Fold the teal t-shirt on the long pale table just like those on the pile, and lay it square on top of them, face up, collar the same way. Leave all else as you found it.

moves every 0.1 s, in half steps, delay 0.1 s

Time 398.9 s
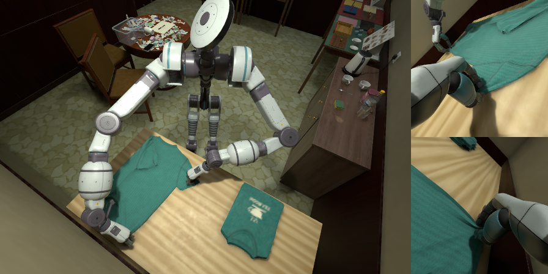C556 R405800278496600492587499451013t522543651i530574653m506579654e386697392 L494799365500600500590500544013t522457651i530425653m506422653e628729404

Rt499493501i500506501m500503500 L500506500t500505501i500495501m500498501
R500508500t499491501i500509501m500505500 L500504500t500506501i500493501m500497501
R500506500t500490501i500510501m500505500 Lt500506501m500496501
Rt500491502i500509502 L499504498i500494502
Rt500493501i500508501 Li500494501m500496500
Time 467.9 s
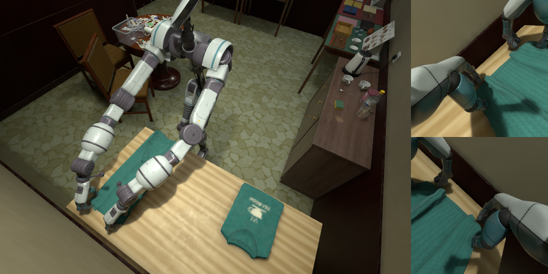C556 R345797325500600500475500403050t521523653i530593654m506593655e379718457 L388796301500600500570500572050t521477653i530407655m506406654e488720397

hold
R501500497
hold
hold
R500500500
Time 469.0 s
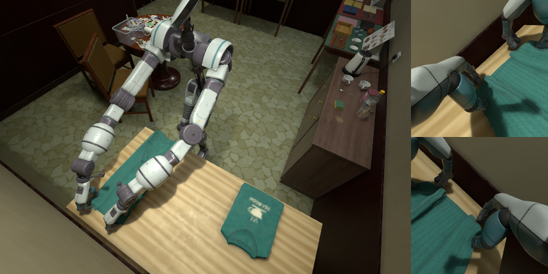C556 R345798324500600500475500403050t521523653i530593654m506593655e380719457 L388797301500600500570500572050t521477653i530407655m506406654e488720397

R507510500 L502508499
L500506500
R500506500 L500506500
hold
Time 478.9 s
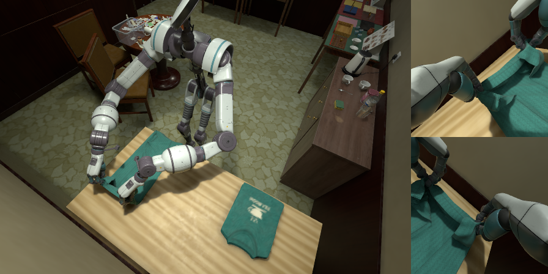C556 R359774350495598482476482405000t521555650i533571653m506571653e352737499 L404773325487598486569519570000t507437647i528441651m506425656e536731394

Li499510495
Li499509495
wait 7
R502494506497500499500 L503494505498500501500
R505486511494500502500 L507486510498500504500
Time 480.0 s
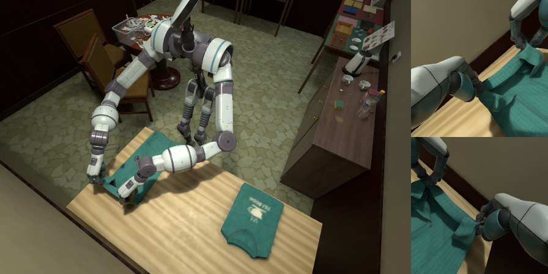C556 R359774350495598482476482405000t521555650i533571653m506571653e352737499 L404773325487598486569519570000t508437647i530445649m507425657e536731394

R508476519491500501500 L511476517495502506500
R512468525489500502500 L516468523491502508500
R515460533487500502500 L520460530490500510500
R521458539483500504500 L522456536489500512500
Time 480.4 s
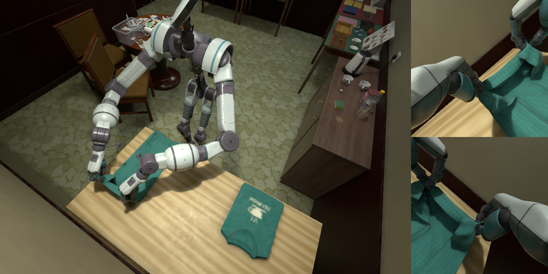C556 R361770353494597477476476406000t521555650i533571653m506571653e350739503 L406769328484597483568524569000t508437647i530445649m507425657e541732395

R522452543482500505500 L525454541487500513500
R524452546483500504500 L525450544487500513500e556508515
R524450546483500504500 L527452547487500513500e555506516
R527452547483500504500 L526452545487500513500e550506517
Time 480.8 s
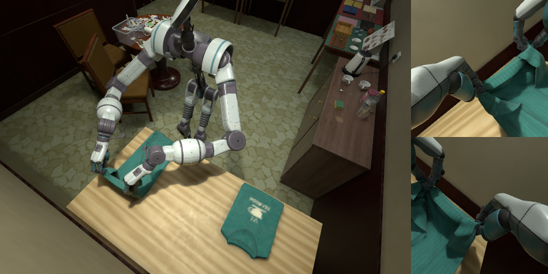C556 R365760361491593466477464409000t521555650i533571653m506571653e348742514 L410760336475594475565535567000t508437647i530446649m507425657e552734398

R528454549482500505500t505528486 L527456547487500513500
R529458550482500505500e492512552 L528456549486500512500
R528462551483500504500 L529458550486500512500
R529462553483500504500 L529464553486500512500
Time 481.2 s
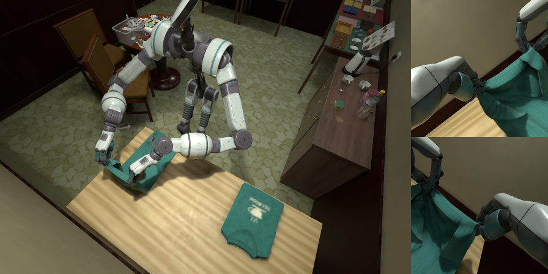C556 R370751371488588454478453415000t521555650i533571653m506571653e346745524 L416750345467588466561547563000t508437647i530446649m507425657e562736402

R532466553481500504500 L530468555486500515500
R534470557479500505500 L532470558484500516500
R533474560477500506500 L535472558484500516500e551522540
R534478561477500506500 L534478561484500516500e549524544
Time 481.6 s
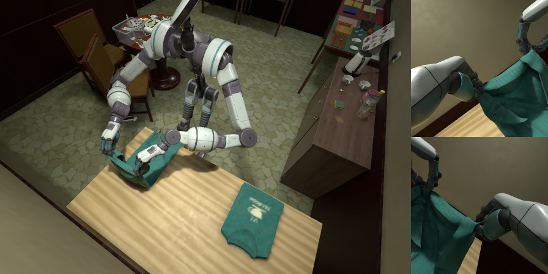C556 R376743381486581443480441422000t521555650i533571653m506571653e347749535 L422742355459581458556559558000t508437647i530446649m507425657e571740409

R536488563477500506500 L534486561482500517500e550530553
R534494561477500506500 L533498562482502517500
R534502561476500507500 L532504561482500517500
R532506558476500507500 L532508558484500516500
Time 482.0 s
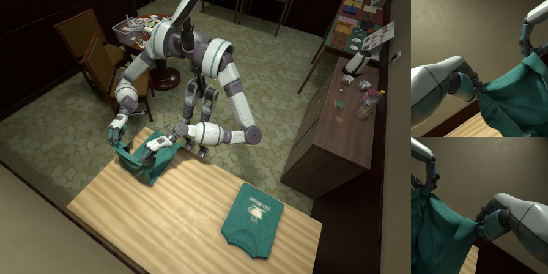C556 R382739393483570431482429432000t521555650i533571653m506571653e352756549 L428738367450570449549571550000t508437647i530446649m507425657e581746419

R529512550480500506500e550540570 L528510551485500513500
R524512542485500506500 L524510542486500512500
R517510529488500503500 L516510530490500510500
R512514521491500501500 L511514524493500507500
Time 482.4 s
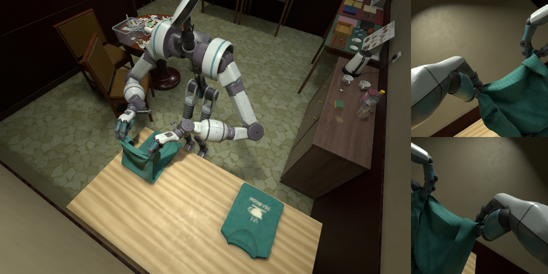C556 R388739403480559422485419443000t521555650i533571653m506571653e361764563 L434739377443559443542581542000t508437647i530446649m507425657e588754432

R507506510494500502500 Le506512520
L502506503
hold
hold
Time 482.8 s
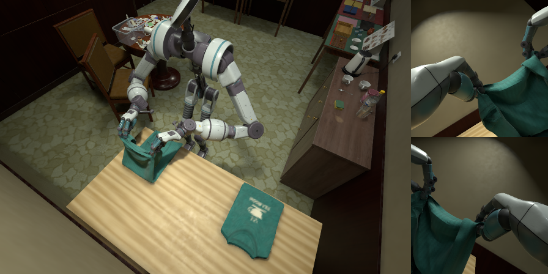C556 R390741406480555419486417446000t521555650i533571653m506571653e366767568 L436740380442555441539583539000t508437647i530446649m507425657e590757437

L500500500
R501500502
hold
hold
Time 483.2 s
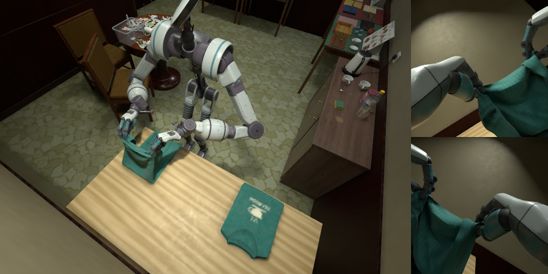C556 R390741406480556419486417446000t521555650i533571653m506571653e366767568 L436740380442556441539583540000t508437647i530446649m507425657e590757437

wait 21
Re524518500
Re554538502
R502500499e576550501
Re581550498
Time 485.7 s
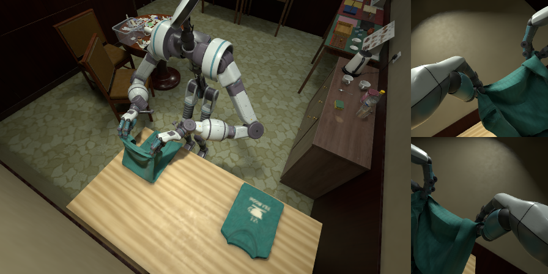C556 R390741406480556420486417446000t521555650i533571653m506571653e371770568 L435740380442556441539583540000t508437647i530446649m507425657e590757437

Re581548495
Re581544495
Re581540491
Re583536490
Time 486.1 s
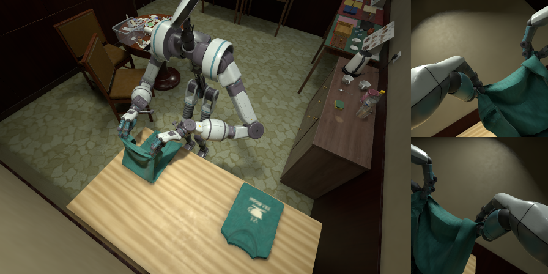C556 R390741406480556419486417446000t521555650i533571653m506571653e386780567 L436740380442556441539583540000t508437647i530446649m507425657e590757437

Re581534488
Re579530485
R502500499e580526482
Re580524479
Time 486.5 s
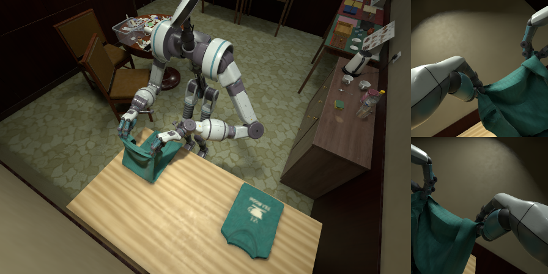C556 R390741406480556419486417446000t521555650i533571653m506571653e401786565 L436740380442556441539583540000t508437647i530446649m507425657e590757437

Re580520479
Re579518478
R500498500e580516475
Re582514471
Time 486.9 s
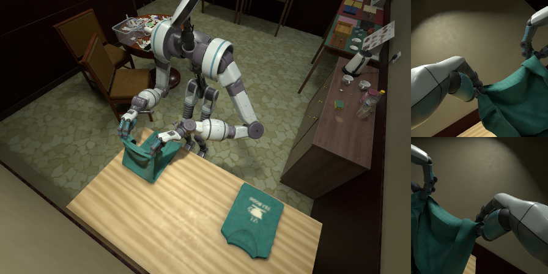C556 R390741406480555419486417446000t521555650i533571653m506571653e417790561 L435740380442556441539583540000t508437647i530446649m507425657e590756437

Re577510471 L501500502
R503502505 L502502506498500501500
R506506513496502501500 L505506514497500502500
R510510522494500502500e496498544 L509510523495500506500
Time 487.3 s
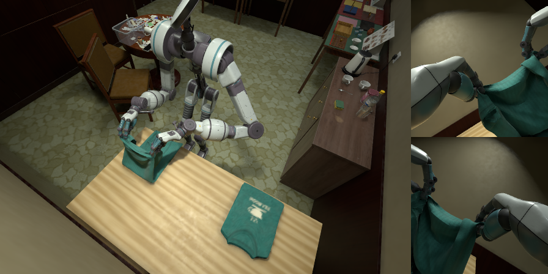C556 R390741406480555419486417446000t521555650i533571653m506571653e430792557 L436740380442555441539583539000t508437647i530446649m507425657e590757438

R515512529491500501500e485494559 L511510531493498507500
R520516537489500502500 L514516539491498508500
R524522542486500505500 L516522545490500510500
R526526545485500506500 L521528549488500511500e512540599
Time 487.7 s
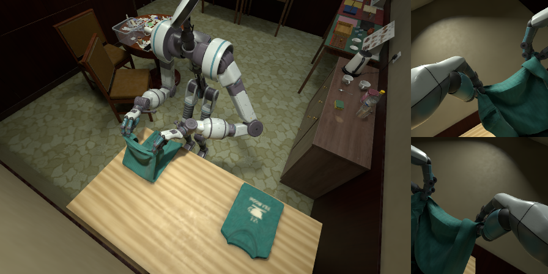C556 R392743411479551416487414451000t521555650i533571653m506571653e430791567 L438742386440550438535586536000t508437647i530446649m507425657e592762447

R525530548483500504500 L522528553488500511500
R524534549485500503500 L519532553489500512500
R523536547487500502500 L518536551491500511500
R522538546488500503500 L517540549490500510500e496530614
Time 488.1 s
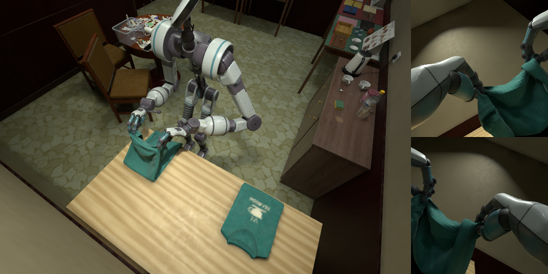C556 R397748421477541412490409460000t521555650i533571653m506571653e436788583 L442747396436541435529591529000t508437647i530446649m507424657e594770468

R522540543488500503500 L515540548491498508500
R521544541488500503500 L516544545491500508500
R521544541488500503500 L516544545491500508500
R520548540489500502500 L518546541491500508500
